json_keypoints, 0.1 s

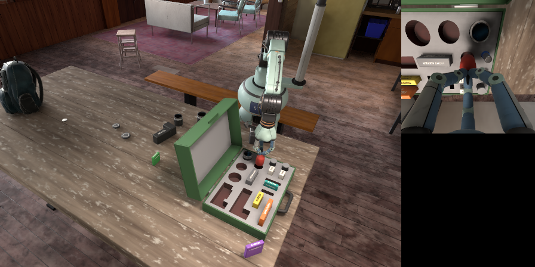R 613 12 139, 0 0 -100, -66 75 0, 3, tips 0 -10 146, 8 5 146, -8 5 147. Base. Camera 1558 -65 921, -78 -17 -60, -23 97 1
{"arm": {"points": [612.5, 11.9, 258.7, 620.6, 3.8, 138.7, 605.3, 21.1, 138.7], "thumb": [0.0, -9.8, 146.4], "index": [7.9, 4.8, 146.5], "middle": [-8.4, 4.7, 146.7]}, "base": [0.0, 0.0, 0.000]}

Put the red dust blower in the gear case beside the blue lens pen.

{"arm": {"points": [612.0, 10.9, 254.7, 619.5, 4.0, 134.8, 606.3, 18.9, 134.7], "thumb": [0.0, -0.3, 141.4], "index": [-4.1, -2.2, 139.5], "middle": [5.1, -2.8, 138.3]}, "base": [0.1, 0.2, 0.000]}
